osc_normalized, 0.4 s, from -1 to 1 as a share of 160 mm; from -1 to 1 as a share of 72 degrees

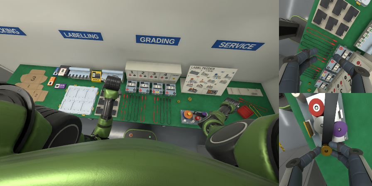R 328 -610 91, 0 -1 -100, 98 -20 0, 18, tips 0 -18 144, 12 16 146, -12 18 146. L 423 199 310, 0 0 -100, 93 37 0, 38, tips 0 28 145, 12 -27 147, -12 -27 147. Base. Camera 94 4 1010, 42 4 -91, 10 -100 0

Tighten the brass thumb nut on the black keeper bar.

[0.006, 0.006, -0.002, -0.001, -0.002, -0.677, 0.95, 0.000, -0.006, 0.004, 0.000, 0.000, 0.000, 0.000, 0.000, 0.000, 0.002, -0.002, 0.000, 0.000, 0.000, 0.000, 0.39, 0.000, 0.000, 0.000, 0.000, 0.000, 0.000, 0.000, 0.000, 0.000, 0.000, 0.000, 0.000]
